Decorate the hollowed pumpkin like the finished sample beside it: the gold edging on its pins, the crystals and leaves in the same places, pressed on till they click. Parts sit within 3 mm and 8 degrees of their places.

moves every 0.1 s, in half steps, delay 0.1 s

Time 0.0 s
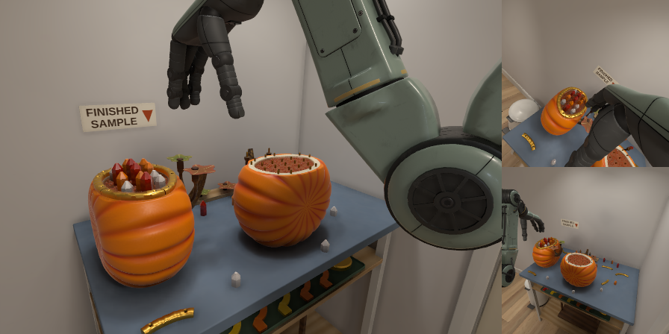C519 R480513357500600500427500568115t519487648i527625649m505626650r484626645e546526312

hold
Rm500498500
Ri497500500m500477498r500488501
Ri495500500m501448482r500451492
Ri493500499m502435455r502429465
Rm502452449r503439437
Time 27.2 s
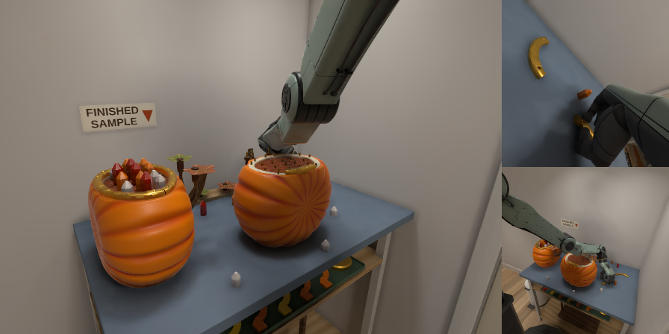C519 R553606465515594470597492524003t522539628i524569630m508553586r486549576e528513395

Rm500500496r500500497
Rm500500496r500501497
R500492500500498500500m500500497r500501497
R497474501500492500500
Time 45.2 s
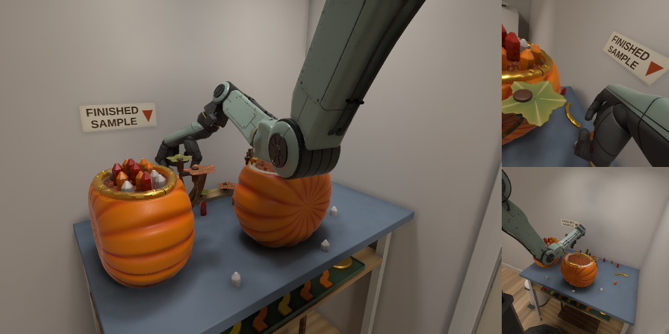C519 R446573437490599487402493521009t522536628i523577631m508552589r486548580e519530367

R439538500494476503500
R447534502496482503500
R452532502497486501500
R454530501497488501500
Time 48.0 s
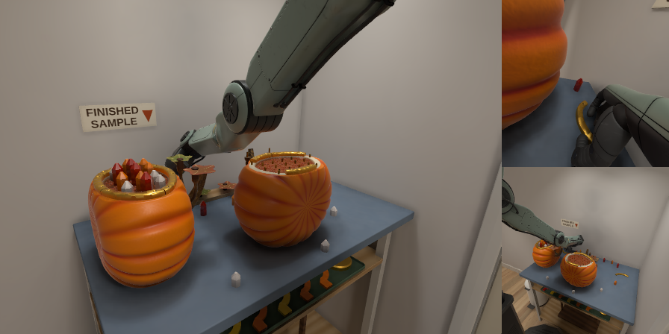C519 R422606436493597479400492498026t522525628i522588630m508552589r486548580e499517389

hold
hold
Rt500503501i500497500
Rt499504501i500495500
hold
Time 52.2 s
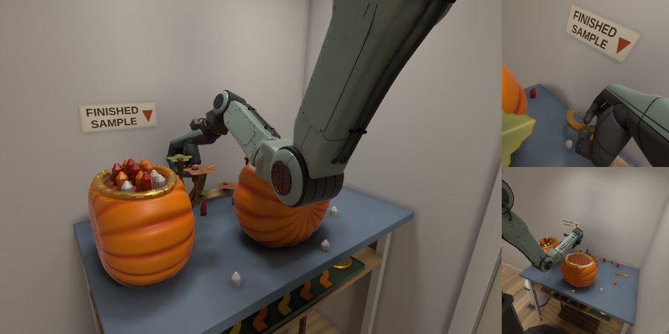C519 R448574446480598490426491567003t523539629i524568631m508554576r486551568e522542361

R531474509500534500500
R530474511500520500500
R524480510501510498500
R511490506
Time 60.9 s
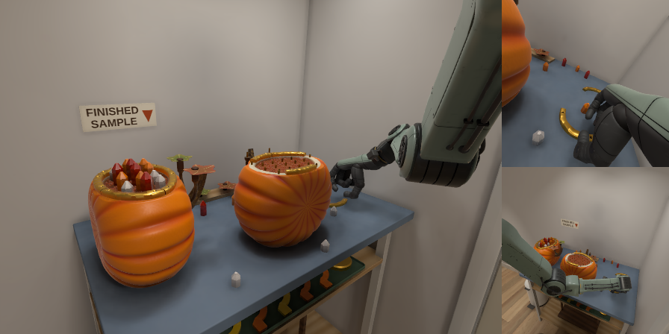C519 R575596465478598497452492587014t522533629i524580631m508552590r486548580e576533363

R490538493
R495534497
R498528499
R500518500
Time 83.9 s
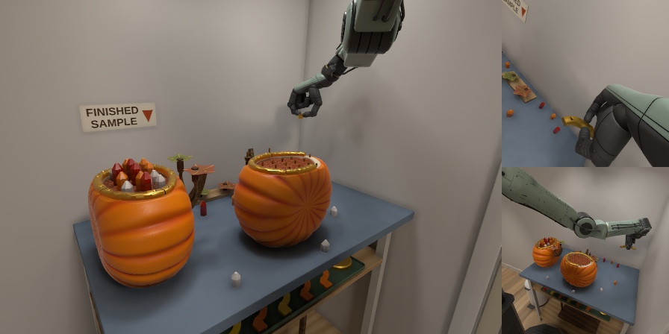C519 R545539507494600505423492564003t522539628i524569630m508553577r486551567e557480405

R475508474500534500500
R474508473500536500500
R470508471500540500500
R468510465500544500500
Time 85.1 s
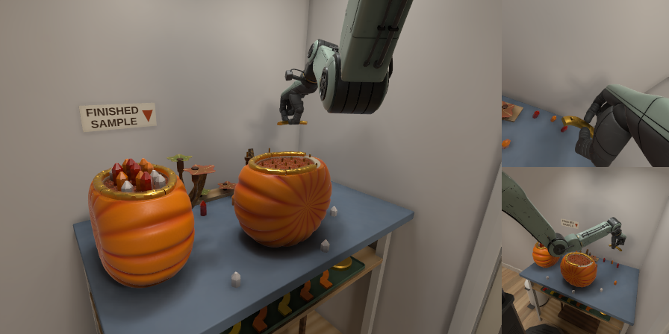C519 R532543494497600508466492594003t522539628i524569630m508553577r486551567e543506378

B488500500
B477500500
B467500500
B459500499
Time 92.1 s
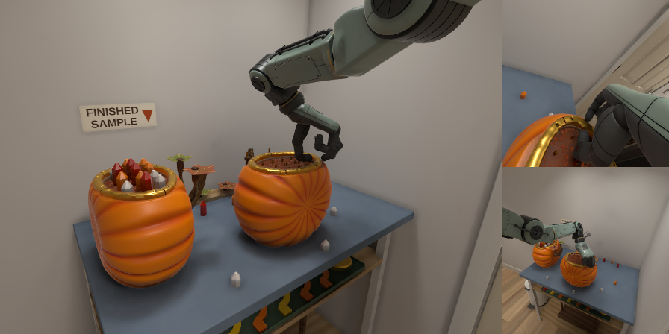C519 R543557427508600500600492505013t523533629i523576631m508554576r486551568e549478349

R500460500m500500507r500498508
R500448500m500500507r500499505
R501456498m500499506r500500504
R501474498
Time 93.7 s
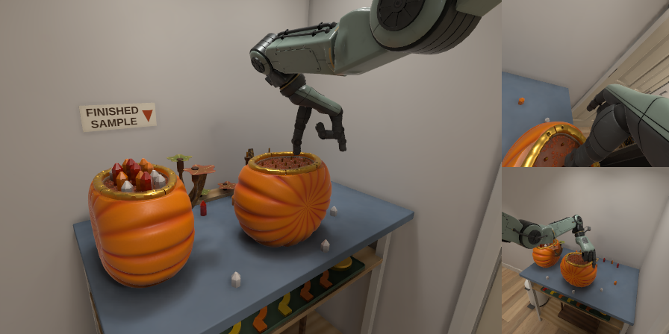C519 R543546426508600500600492505074t522494649i520621649m508553590r486548580e551482347

Rt499496499i500503499
Rt499498500
Rt500499500
hold
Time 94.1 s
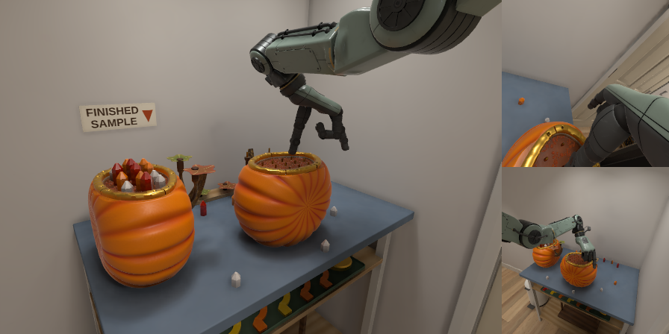C519 R543546427508600500600492505083t519487647i520625648m508553590r486548580e551482347

hold
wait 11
R489496478502494501500t500503501i500491502
R480494456502488501500t500506501i500487502
R477494443504482502500t500509501i500485501
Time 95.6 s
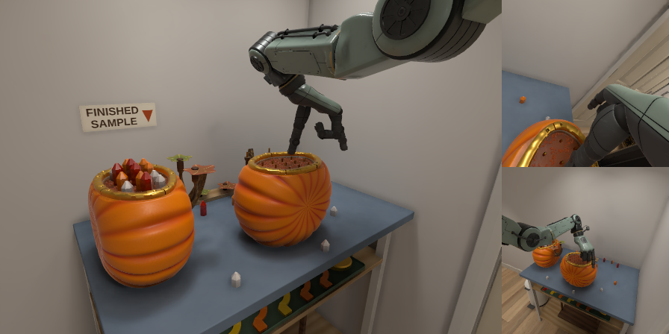C519 R542546424508600501599492508079t520488648i520620649m508553590r486548580e551485344

R477494445505476503500t500511500i500488500
R475498444505472503500t500511500i500490500
R475498444505472503500t500511500i500490500
R474498442505468503500t500511500i500489500
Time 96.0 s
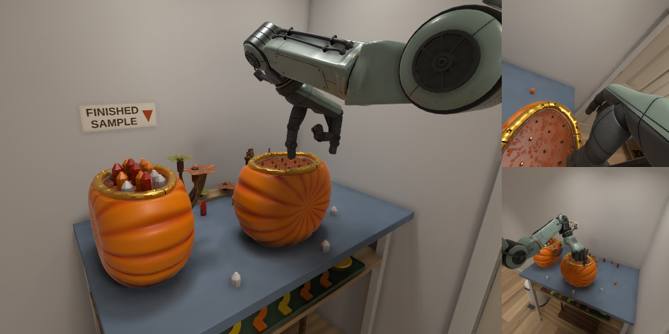C519 R536545412505600506596494526058t520502649i520604650m508553590r486548580e554499329

R470498435507460504500t500511500i500489500
R467498429506456505500t500511500i500489500
R462502422507450508500t500511500i500489500
R455510414509444509500t500511500i501489500
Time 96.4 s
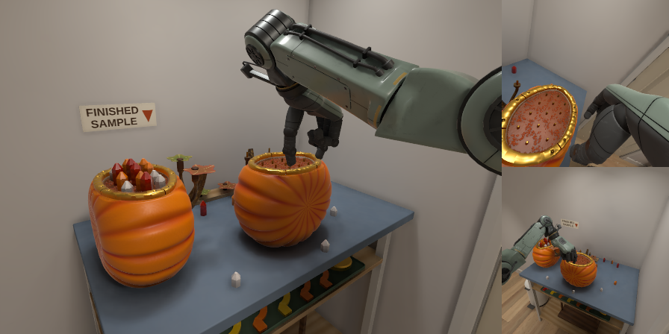C519 R530544399500599511587495550040t520513649i520592650m508553590r486548580e561510311

R447528412506440510500t500510500i501490500
R439548417503440511500t500510500i500495500
R435570430502452510500t500510500i500497500
R432588445498470508500t500501499i500497499
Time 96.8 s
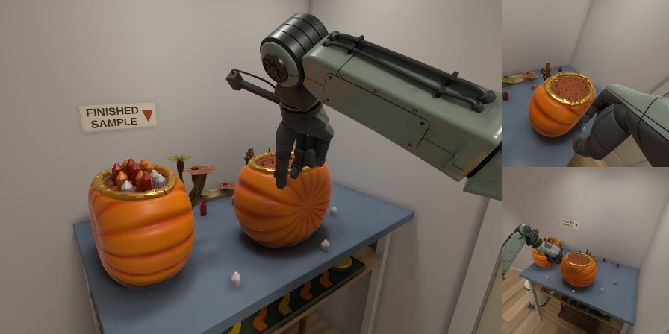C519 R517551379486598513554496584020t520527649i521580650m508553590r486548580e574518292

R435598460497486505500t500499500i499500500
R441602474495494504500t500501500i500499500
R448596482t500504500
R455584486t500505500
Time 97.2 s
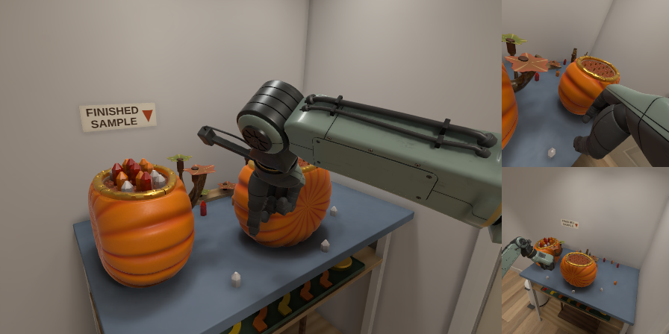C519 R504570371482598510545499589019t520528649i520579650m508553590r486548580e576518288

R463570490t500504499i500495499m500500499r500500499
R468558492t500499500i500501500m499500500r501500500
R479544493t499500500i499500500r501500500
R485530494t500504499i500497499m500500499r500500499
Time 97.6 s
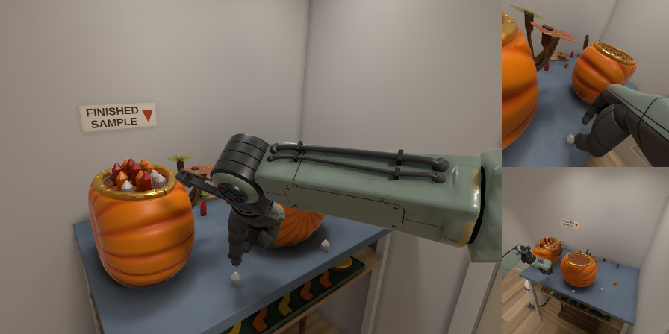C519 R495587368482598509545500589013t520533648i521577650m508553589r487549579e569517291

R490518497t501510498i501492498m500500496r500500496
R496506500t500500501i500502500m500499500r499500499
R500500500i499505501m500500502r500500502
Rm500500502
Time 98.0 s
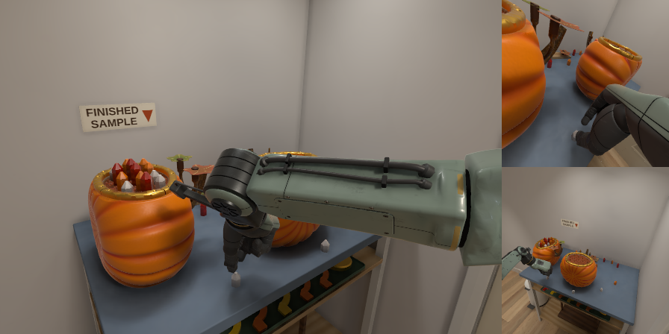C519 R493590368481598509545500589008t520537648i521575649m508552588r487548577e567516292

Rt500498500m500500501
hold
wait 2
R497518501
R497536501500498500500
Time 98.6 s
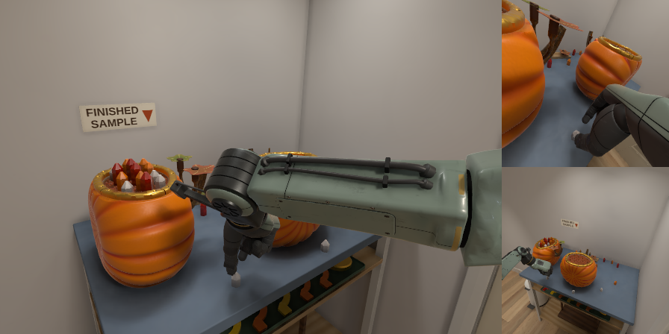C519 R493590368481598509545500589013t519533649i520579650m508552590r487549580e567516291

R498540499
R500534500
R500524500
R500514500
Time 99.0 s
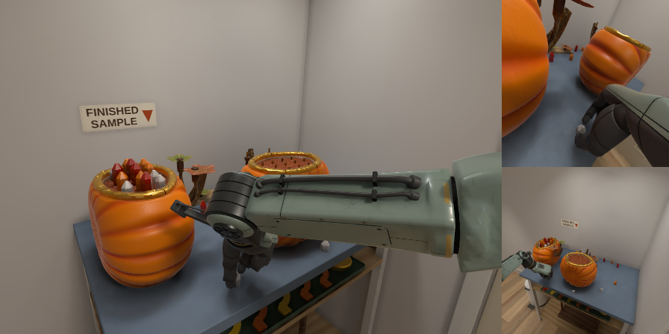C519 R493599368482598509544500590013t519533649i520579650m508552590r487549580e565515293

R500506500
R500502500
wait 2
Rt500504500i500498500
Rt500505500i500497500
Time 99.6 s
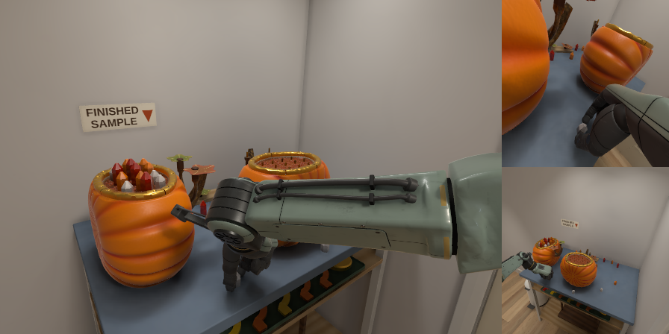C519 R493600368481598509544500590013t519533649i520579650m508552590r487549580e564515293

Rt500505500i500496500
Rt500504500i500496500
Rt500504500i501496500
Rt500504500i501496500
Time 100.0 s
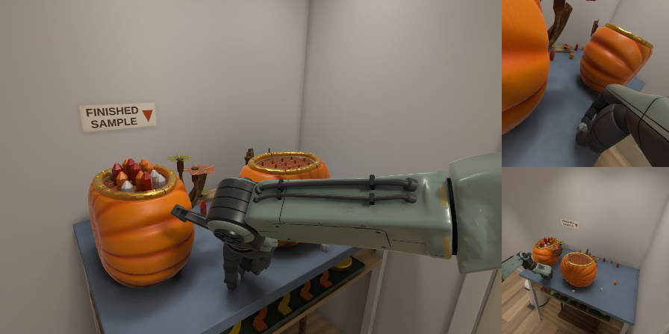C519 R493600368481598509544500590006t520538649i521575650m508552590r487549580e564515293

Rt500502499i500498499
Rt501509497i501491497m500500497r500500497
Rt501515495i502485495m500500496r500500496
Rt502517495i503484495
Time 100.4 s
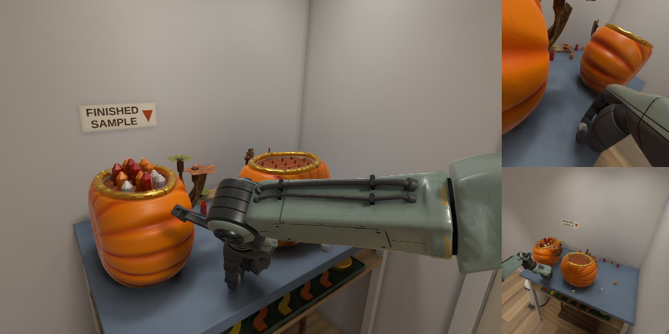C519 R493600368481598509544500590004t520540648i521573650m508552589r487549579e564515293

Rm500500496r500500496
Rm500500496
Rt502516495m500500496r500500497
Rm500500496r500500497
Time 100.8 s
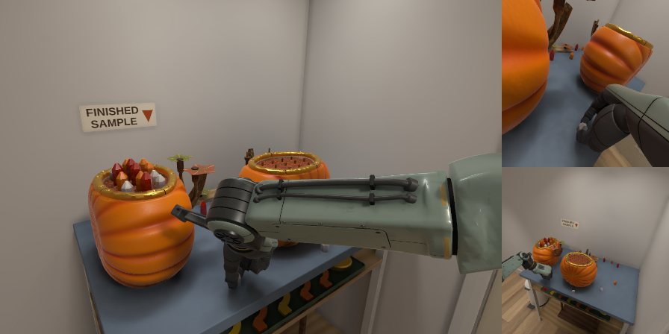C519 R493600368481598509544500590002t520541648i522573650m508553583r487549574e564515293

hold
R502484501m500500496r500501497
R504454505
R515424515500506500500m500500497r500501497
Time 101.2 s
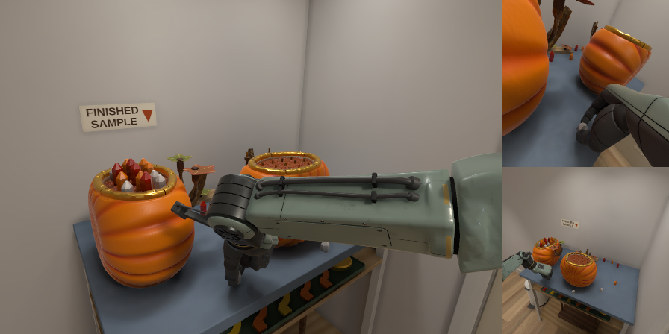C519 R493599368481598509544500590002t519541648i522573650m508553580r487549571e565515293

R528402528500512500500m500501498r500501498
R539392538500516500500
R544390545500520500500t503516495m500501499r499502499
R548392547499522497500
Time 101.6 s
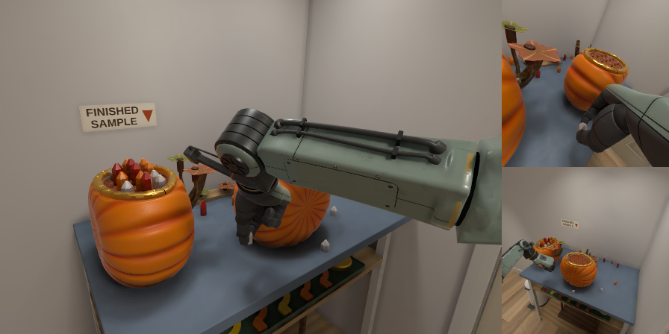C519 R500576375482598511552500585003t520541648i522573650m508554576r487550568e569517292

R549390550499524497500
R549390553501526498500
R550392555501526498500
R547398565498526499500
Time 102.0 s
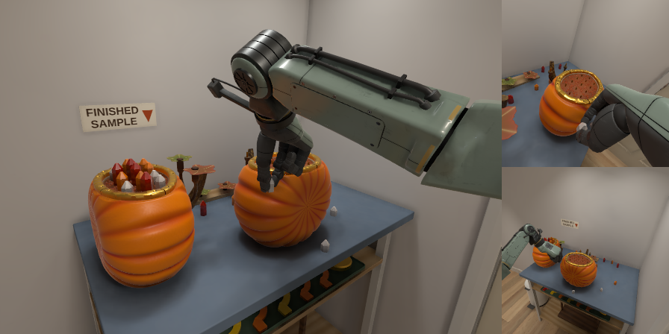C519 R509555384484598513565501576003t520541648i522573650m508554576r486552568e567515297

R543404578498526499500
R534418592499524497500
R525434605501522498500
R516454609501518498500
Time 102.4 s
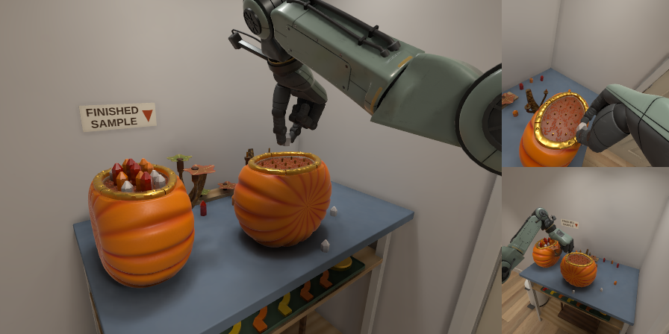C519 R519532404487598515579501561003t520541648i522573650m508554576r486552568e560509311

R508476603501514498500
R502488587501510498500
R499494567
R498496544
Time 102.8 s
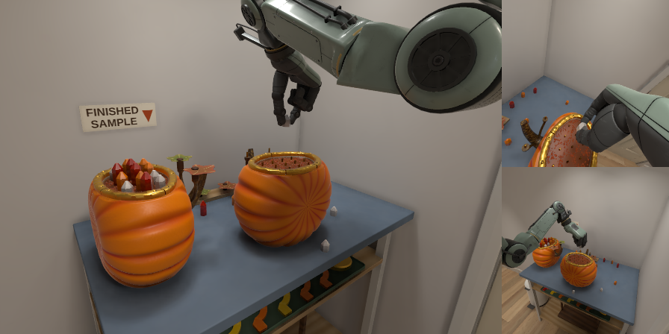C519 R521527425489598516585501553003t520541648i522573650m508554576r486552568e553498328

hold
R499500502
hold
R498500499502500501500
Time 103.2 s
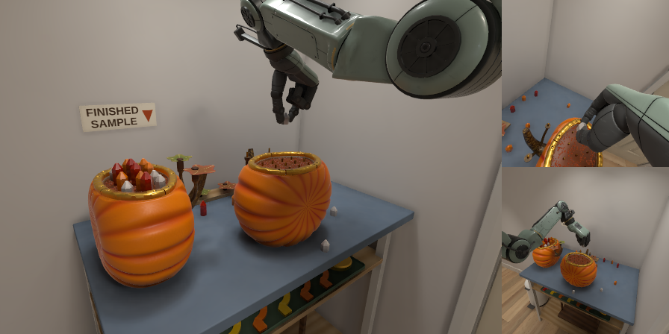C519 R521527429489598516585500553003t520541648i522573650m508554576r486552568e551495332

R497504501
R500516500e500516500
R500532500e500534500
R500546500e501544498
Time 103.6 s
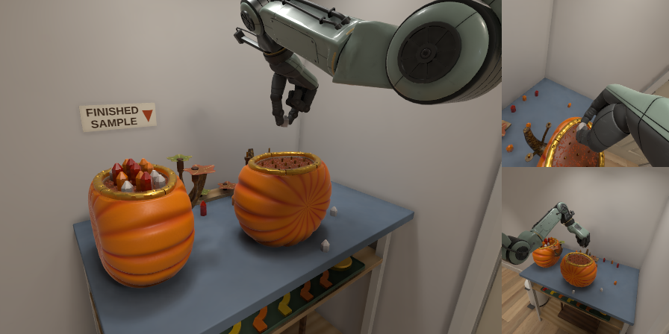C519 R521530429489598517585500553003t520541648i522573650m508554576r486552568e552496332

R500552500e501544498
R500546500e501542498
R500542500e500542500
R500540500e500542500
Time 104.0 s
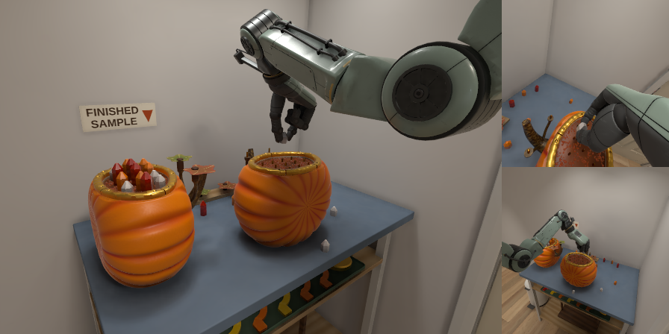C519 R521540429489598517585500553003t520541648i522573650m508554576r486552568e552506332

R501540498e500542500
R500532500e499540502
R500518500e499530502
Rt504516495
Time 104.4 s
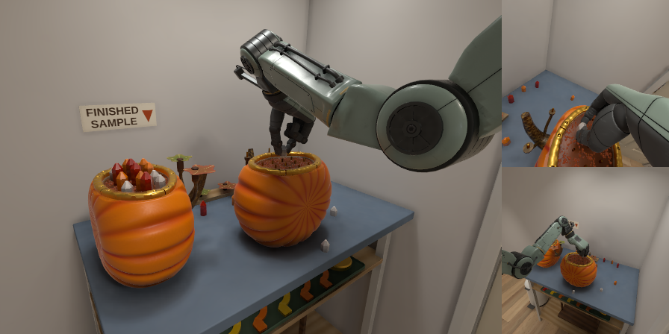C519 R521548429489598517585500553003t520541648i522573650m508554576r486552568e552515332

hold
hold
hold
hold
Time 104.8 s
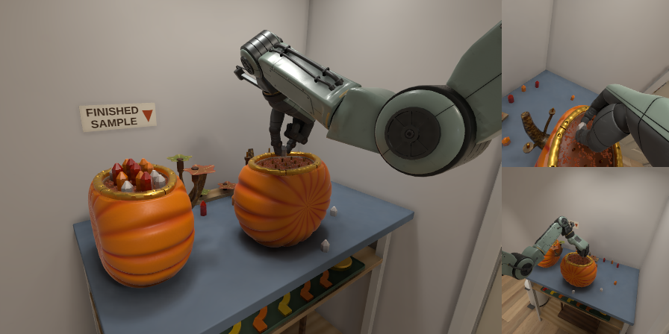C519 R521548429489598517585500553003t521541648i522573650m508554576r486552568e552517332

R498504499500498500500
R498506499499496497500
R498508499
R500510500
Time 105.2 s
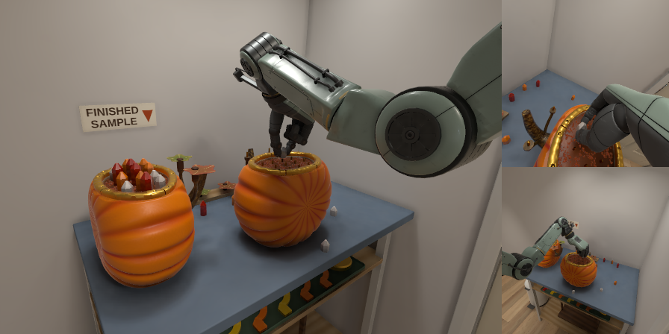C519 R520549429490598516584500555003t521541648i522573650m508554576r486552568e552517332

R500512500
R500512500
R500510500
R500510500
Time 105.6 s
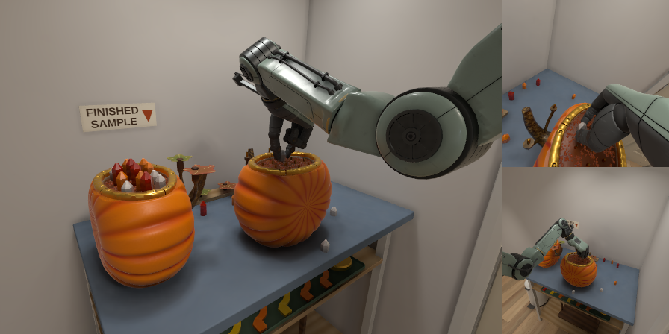C519 R520552429490598516584500555003t521541648i522573650m508554576r486552568e552517331

R500512500
R500516500
R500520500
R500520500
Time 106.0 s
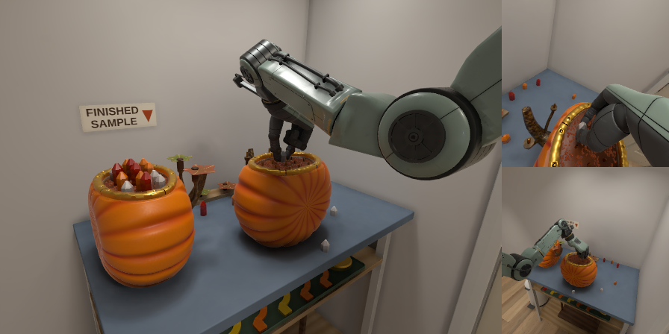C519 R520552429490598517584499555003t521541648i522573650m508554576r486552568e552517331

hold
hold
R500510500t501513496i501487496
R500502500t500506498i500494498
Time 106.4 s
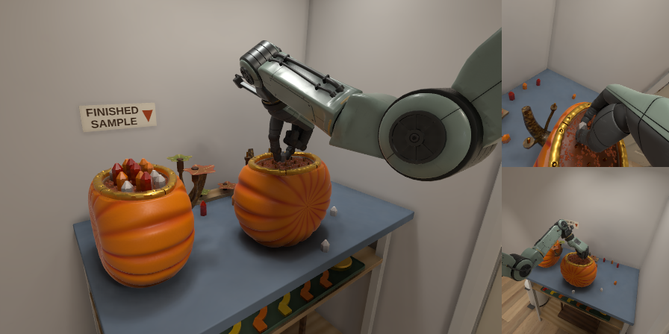C519 R520553428490598517584499555003t522541648i522573650m508554576r486552568e552518331

R500502500t500499500i501500500
R501498498i501501500
R505474496500496500500
R513452493502490501500t501500500i499500500
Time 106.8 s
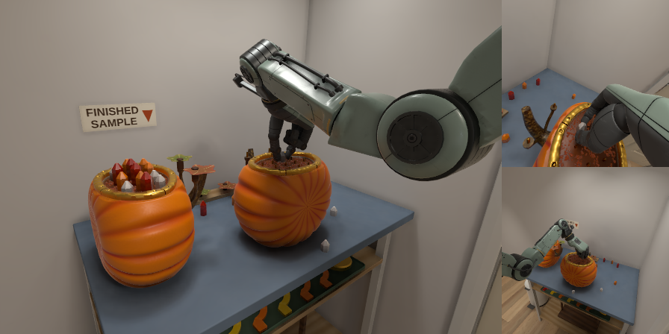C519 R521552428490598516583499555006t521539648i522575650m508554576r486552568e552518331

R533452479503486504500t500499500m500500501r500500501
R552466464503482504500t499498500i499501500m500500502r500498505
R561478455504478505500t498497500m500499508r501497508
R565494448506474505500m500499506r501497508
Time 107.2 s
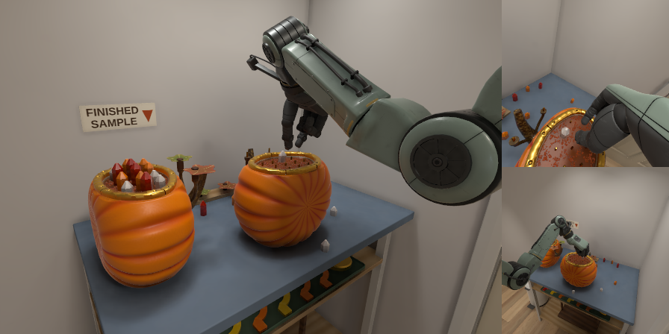C519 R527543424486598517578500563006t521539648i521575650m508554577r486551569e558523326

R567510440506470505500m500499509r500499506
R563524436505468507500m500500506r500500504
R557540437505468507500m500500506r500500503
R549556440505466507500i499500500
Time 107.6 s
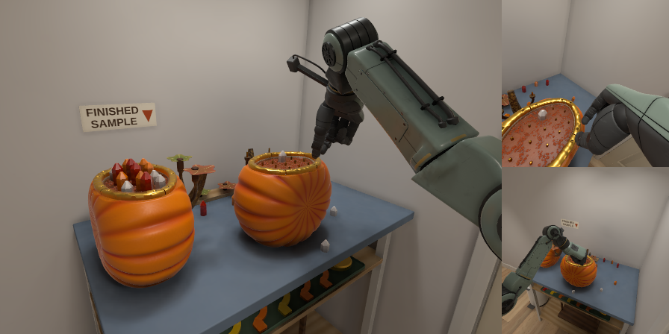C519 R541544411478596518562500579008t520537648i521575650m508552586r486549578e573535310

R537582449504464509500
R526602462503462511500
R516606474503466511500
R507602486503470511500
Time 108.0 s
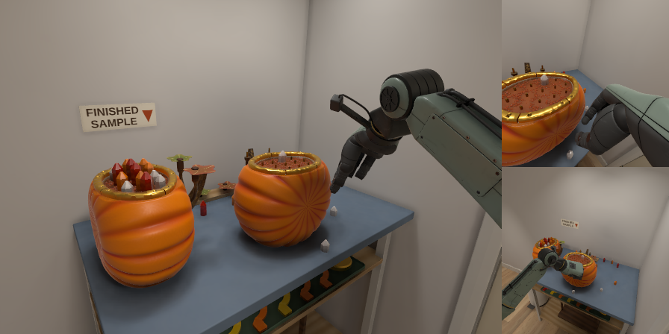C519 R549564399466593512535500594008t520537648i521576650m508552589r487549580e587541288

R501592494503476508500
R500582496502482505500
R499568497501488503500
R498554499501494503500
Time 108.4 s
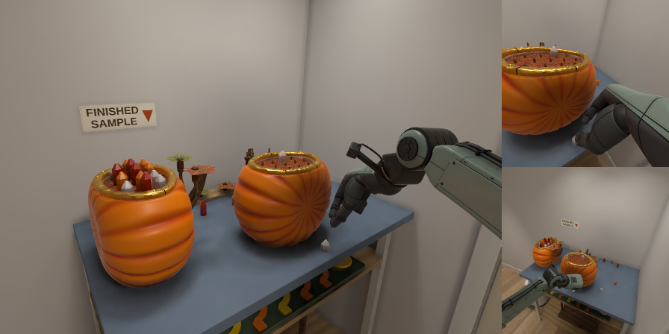C519 R549583397459591507518501598008t520537648i521576650m508552589r487549580e590541280

R498540499
R501528498
R501514498500500500500
hold
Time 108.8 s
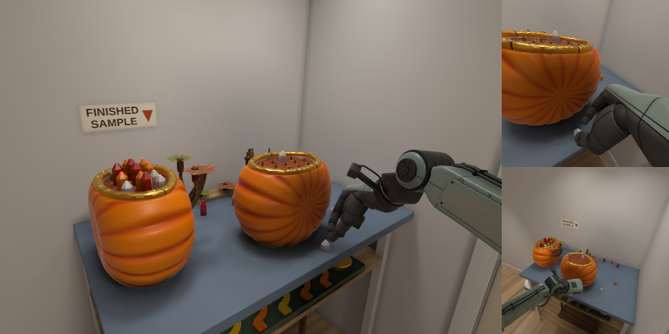C519 R549590397458591506516500599008t520537648i521576650m508552589r487549580e590541279

hold
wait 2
R492516507t500497500i500503500
R484532514
R487538511
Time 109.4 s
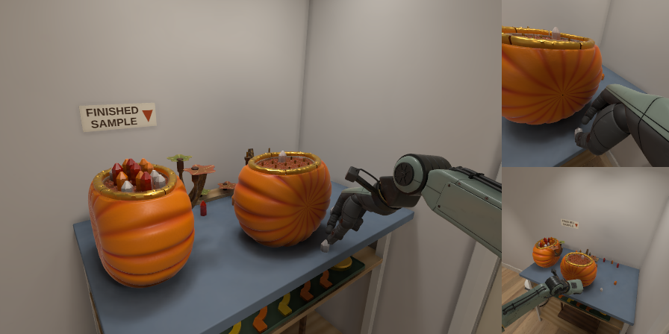C519 R548593398458591506516501599010t520535648i521577650m508552589r487549580e590541279

R495536504
R500528500
R501516498
R501508498
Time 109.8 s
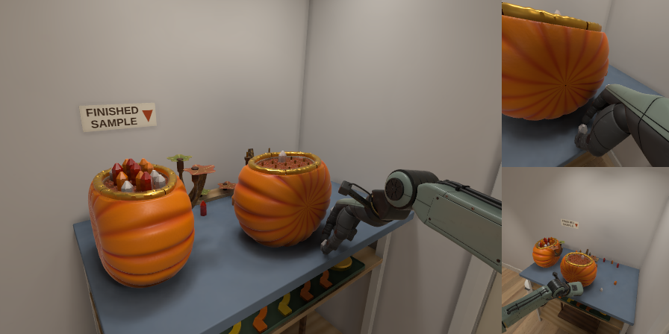C519 R547600399458591506516501599012t520534648i521578650m508552589r487549580e590541282

hold
hold
hold
Rt500503500i500497500
Rt500505500i500496500
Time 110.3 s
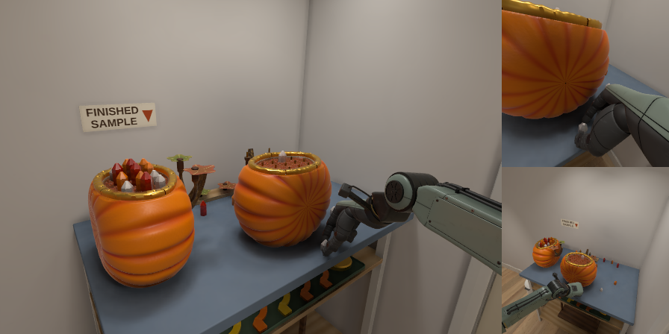C519 R547601399458591506516500599012t520534648i521578650m508552589r487549580e590541281

Ri500496500
Rt499504500i500496500
Rt500503500i501496500
Rt500501500i500498500
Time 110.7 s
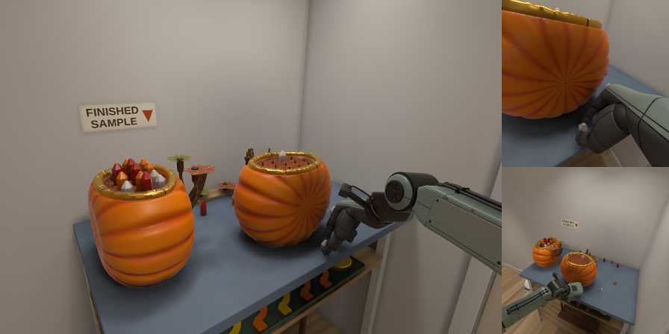C519 R547601399458591506516500599006t519539649i521574650m508552589r487549580e590541281

Rt501505498i501495498m500500499r500500499
Rt501512496i501488496m500500496r500500496
Rt502517494i503484494
Rt502516495m500500496r500500496
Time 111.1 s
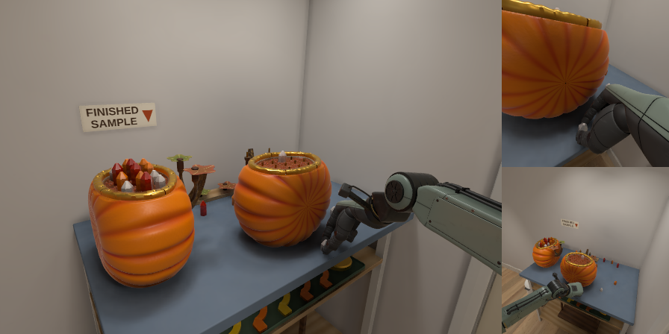C519 R547601399458591506516500599003t520540648i521572650m508553587r487549577e590541281

Rm500500496r500500497
Rm500500496r500500497
Rm500500496r500500497
Rm500500496r500501497
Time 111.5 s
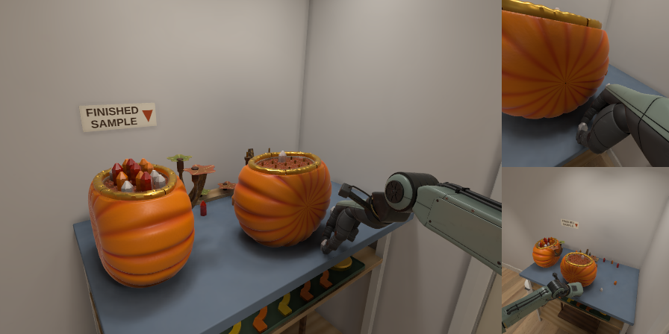C519 R547601399458591506516500599003t520540648i522572649m508553583r487549574e590541281

hold
R500484500500496500500m500500497r500501497
R499456497500490500500m500501497r500501497
R497430485500480500500
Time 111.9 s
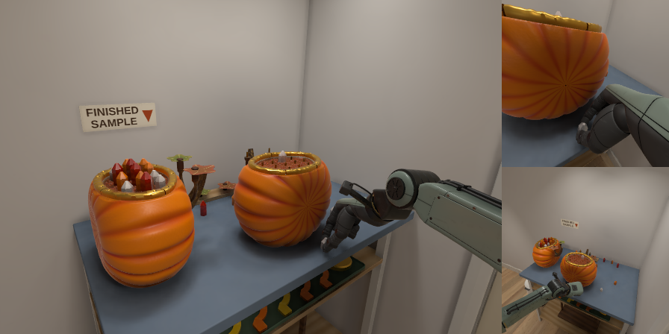C519 R547598399458591506514500599003t520540648i522572649m508553578r487550570e590541281

R492414462500468500500
R486404445500456500500m500500499r500502499
R480402438498448499500
R469400446497442501500
